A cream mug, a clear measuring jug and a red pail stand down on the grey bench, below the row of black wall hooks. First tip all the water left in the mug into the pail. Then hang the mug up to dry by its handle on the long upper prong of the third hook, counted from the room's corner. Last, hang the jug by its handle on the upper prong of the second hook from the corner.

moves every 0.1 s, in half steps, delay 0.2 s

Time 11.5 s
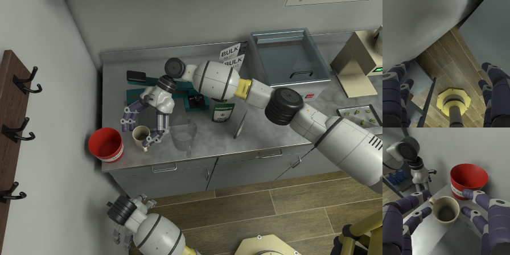C562 R450753375451559435420500560094t529440735i529560735m471560735r471441735e600707385 L443827290500600500548500588202t529617735i529383734m471383734r471617734e537766223

Rt500506500i500494500m500494500r500506500
Rt500512500i500488500m500488500r500512500
Rt500512500i500488500m500488500r500512500
Rt500512500i500488500m500488500r500512500
R500500500t500512500i500488500m500488500r500499500
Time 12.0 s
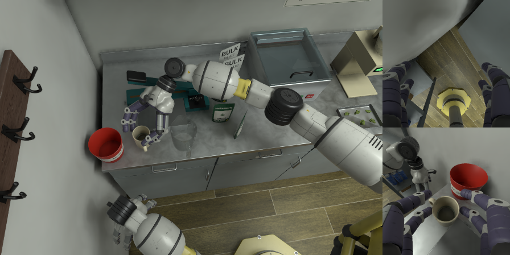C562 R450753375451559435420500560071t529452735i529549735m471549735r471450735e600707385 L443827290500600500548500588202t529617735i529383734m471383734r471617734e537766223

Rt500503499i500495499m500493499r500507499
Rt500506497i500489496m500484495r500517495
Rt500511495i500481493m500475492r500530492
Rt500514495i500479493m500472491r500532491
Rt500509497i500486496m500472492r500531492
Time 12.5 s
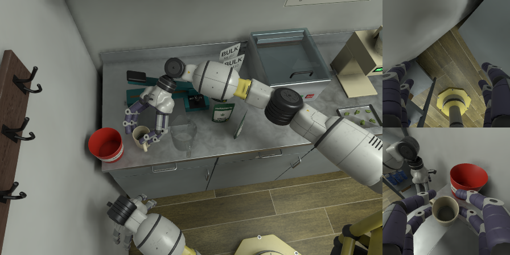C562 R450753375451559435420500560044t529464732i529533731m471547734r471450734e600707385 L443827290500600500548500588202t529617735i529383734m471383734r471617734e537766223

Rt500503499i500495499
Rt500500501i500500501r500530493
Rt500499501i500502501m500474493r500529493
Rt500498501i500503501r500528493
Ri500503501m500476494r500527494
